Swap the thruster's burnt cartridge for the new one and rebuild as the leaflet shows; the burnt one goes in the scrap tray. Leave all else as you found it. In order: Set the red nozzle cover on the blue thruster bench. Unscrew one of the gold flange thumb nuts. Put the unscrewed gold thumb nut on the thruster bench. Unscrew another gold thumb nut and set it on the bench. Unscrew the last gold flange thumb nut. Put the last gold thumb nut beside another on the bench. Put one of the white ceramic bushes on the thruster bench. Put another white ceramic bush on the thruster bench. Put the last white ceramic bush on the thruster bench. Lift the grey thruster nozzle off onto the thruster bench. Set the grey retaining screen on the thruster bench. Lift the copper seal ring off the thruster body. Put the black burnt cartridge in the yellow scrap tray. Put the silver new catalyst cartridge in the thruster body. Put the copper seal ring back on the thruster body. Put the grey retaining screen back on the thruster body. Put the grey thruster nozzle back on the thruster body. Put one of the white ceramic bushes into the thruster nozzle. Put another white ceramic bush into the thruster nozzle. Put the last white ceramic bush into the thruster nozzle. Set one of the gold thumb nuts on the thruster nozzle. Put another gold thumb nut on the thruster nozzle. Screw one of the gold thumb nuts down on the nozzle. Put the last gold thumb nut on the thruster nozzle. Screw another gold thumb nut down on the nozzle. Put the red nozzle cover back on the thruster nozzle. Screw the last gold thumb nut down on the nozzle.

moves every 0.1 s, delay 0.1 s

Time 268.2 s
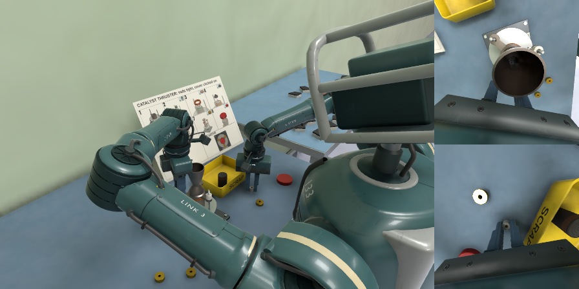C530 R531671459501600499401501516015e600595480 L475638420500600501536501407028e464572346

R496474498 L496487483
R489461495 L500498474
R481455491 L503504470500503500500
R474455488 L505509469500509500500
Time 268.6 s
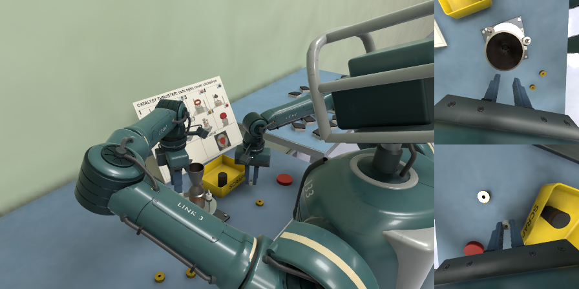C530 R529661458500600499401500516015e600592480 L474633413500600501536501407028e462570339

R468460485e468479493 L506511469499515500509
R463465482e462479490 L508513470499518500500
R460469480 L508514471500518500500
R457474478 L509516472500518499500
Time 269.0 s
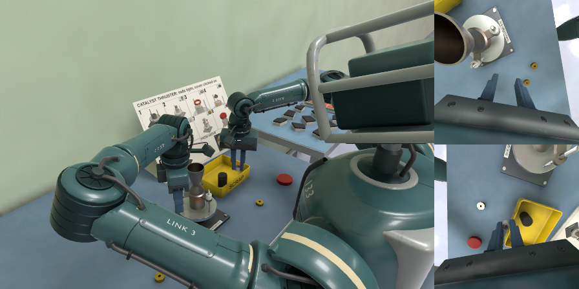C530 R513642451501600499401501516015e582582475 L477638399499600501514501401037e458572326

R456478476 L509517473499519500500e495506480
R456483474 L508519474499519500500e496506482
R459489473 L509520476500518500500
R470499477 L508523477500518500500
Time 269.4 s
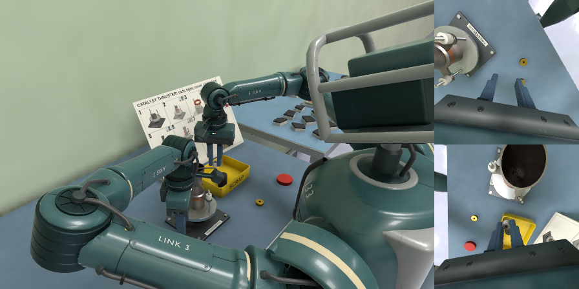C530 R495634441501600499401501516015e563578466 L481646388500600501487501401037e456576317

R482506484 L508524479499519500500
R493505493 L507527483499519500500
L506528486500518500500
R500500500 L504528489500518499500
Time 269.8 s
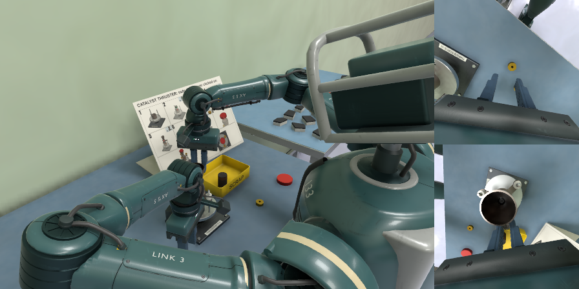C530 R488635435501600499401501516015e558579463 L484657379499600500460500408037e454582313

L503525493500517499500
L502520497500516500500e498507502
L500512499500513500500
R500500500
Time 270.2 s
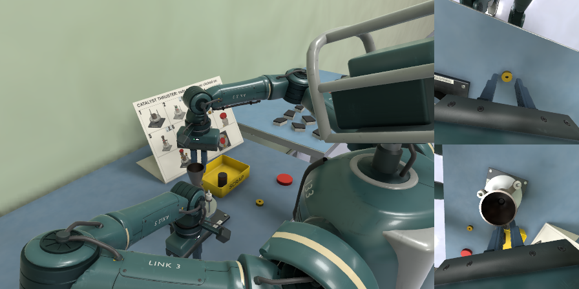C530 R488635435501600499401501516015e558579463 L485666377500600501439501420037e453586314

L500502500
hold
L500500500
hold
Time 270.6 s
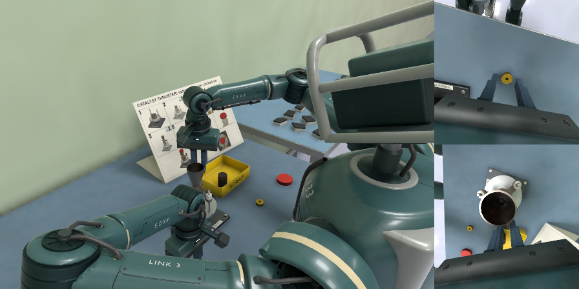C530 R488635435501600499401501516015e558579463 L485667377500600501437501422037e453586314

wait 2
R500501500
R500503500 L500501500
R500505500 L500502500
R500505500 L500503500
R500505500
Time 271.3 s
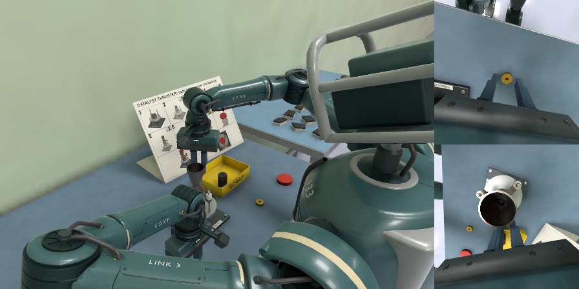C530 R488636435501600499401501516015e558579463 L485668377500600501437501422037e453586314

R500506500 L500502500
R500506500 L500502500
R500507500 L500503500
R500506500 L500503501
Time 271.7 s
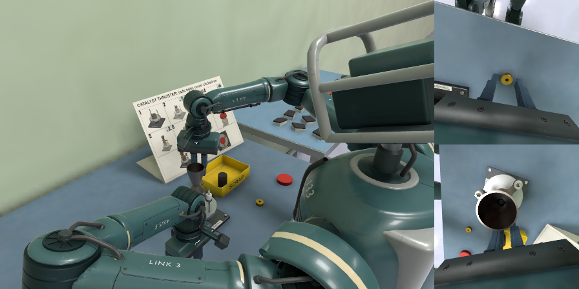C530 R488638435501600499401501516014e558580464 L485668377500600501437501422037e453587314

R500506500500500500504 L500502500
R500506500 L500502500
R500505500 L500502500
R500505500 L500503500
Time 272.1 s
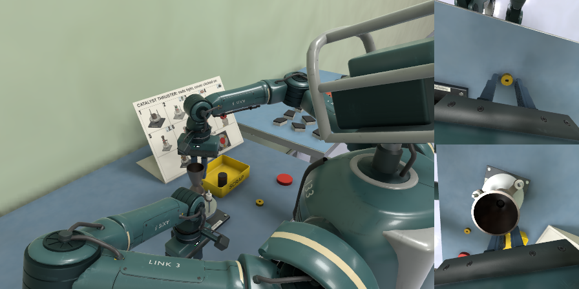C530 R488641435501600499401501516014e558581464 L485669377500600501437501422037e453587314

R500505500
R500506500 L500502500
R500506500 L500502500
R500505500 L500502500
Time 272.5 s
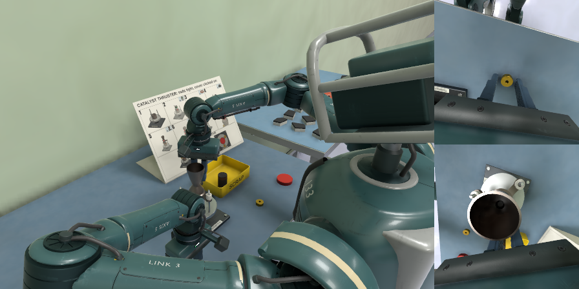C530 R488643435501600499401501516014e558583464 L485670377500600501437501422037e452588315

hold
hold
R500500500500500500514 L499500500500500500479
hold
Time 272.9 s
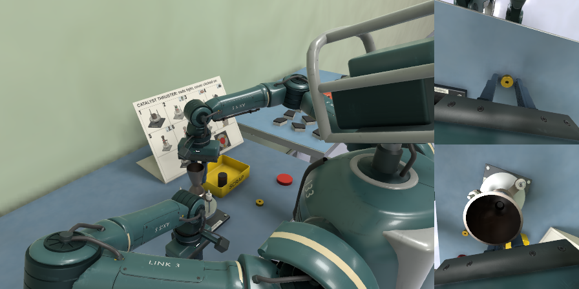C530 R488644435501600499401501516014e558583464 L485671377500600501437501422037e452588315

L500500500
hold
hold
R500489501 L500493501
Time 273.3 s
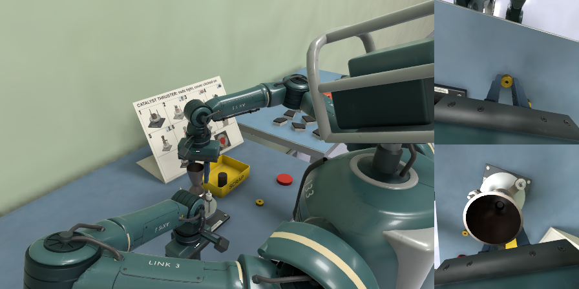C530 R489644435501600499401501516028e558583464 L485671377500600501437501422022e452588315

R501475503 L501483501
R512473507e515485505 L503470505500500501490
R528484512e528489514 L505461510
R542499514e540496521 L508456519
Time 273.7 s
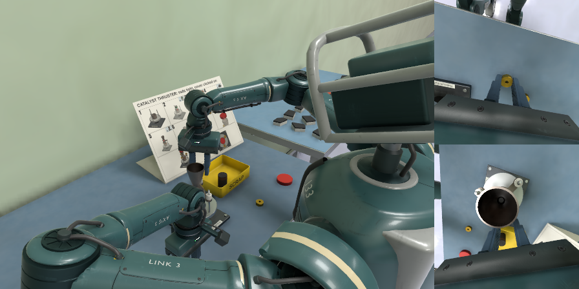C530 R490636436501600499401501516028e560579465 L486664378500600501437501422022e453585314

R550511511500500500509 L510458525
R553520507 L512461530
R553524504 L513465534e511480532
R550529503 L513470539e513482536
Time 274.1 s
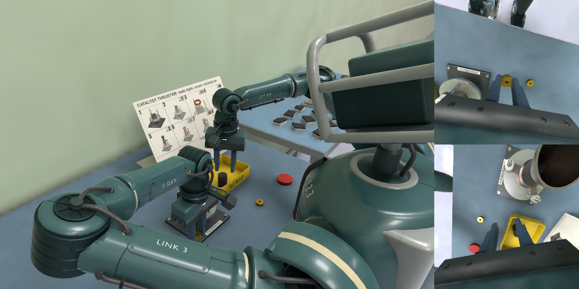C530 R510639441500600500401500516037e578580473 L489646388500600501437500422022e456576322

R546533502 L513474542e515486538
R540540501 L511479544e516491539
R533545500 L509484546e517495539
R522543500 L505494539
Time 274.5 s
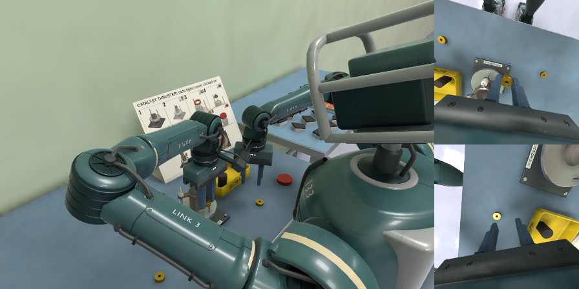C530 R531656442500600499401500516037e597589479 L495634407500600500437500422022e464569342

R512536500 L500504527
R504522500 L497506514
R501508500
R500501500
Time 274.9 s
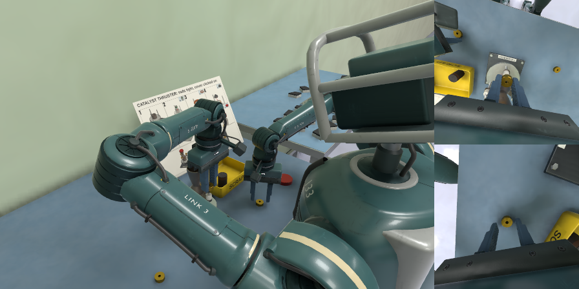C530 R536668442500600499401501516037e598594480 L495634417500600500437500422022e466571348

hold
hold
L500501500
R500501500 L500502500
R500502500 L500504500
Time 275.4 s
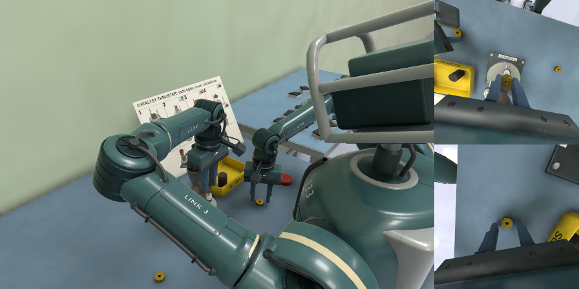C530 R536668442500600499401501516037e598594480 L495635417500600501437500422022e466571348

R500503500 L500504500
R500504500 L500504500
R500504500 L500505500
R500503500 L500505500
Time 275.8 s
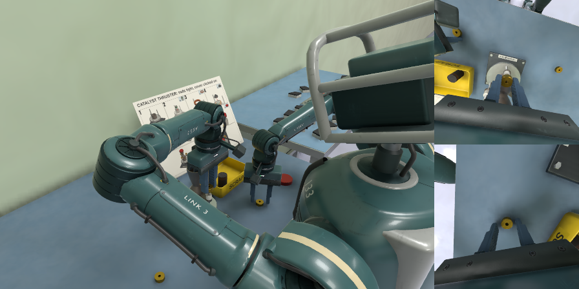C530 R536669442500600499401501516037e598594480 L495636417500600501437500422022e466571349

R499503500 L500505500
R499503501 L500505500
R500504501 L500505500
R500504500 L500505500
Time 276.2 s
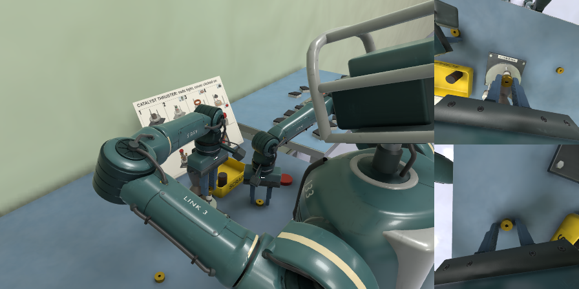C530 R536671442501600499401501516037e598595480 L495638417500600501437500422022e466573349

L500503500
hold
hold
L500500500
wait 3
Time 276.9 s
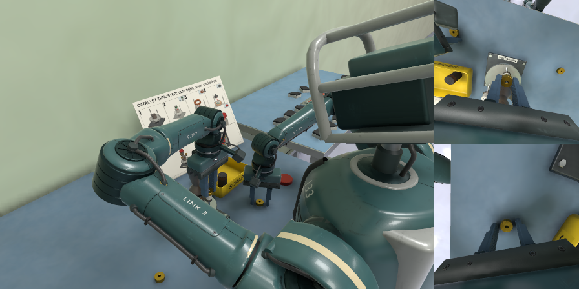C530 R536672442500600499401501516037e598595480 L495639417500600501437500422022e465573349

R500500500500500500479 L500500500500500500515
L500500500500500500505
hold
hold
